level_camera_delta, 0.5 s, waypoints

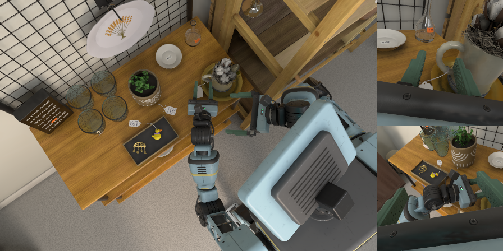R 142 1108 251, -87 47 12, 14 0 99, 110. L 60 1322 414, 4 14 99, 100 1 -5, 45. Camera 1399, 0 98 19, 100 0 0

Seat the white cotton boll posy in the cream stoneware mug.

R500500500 L497459444500500500528
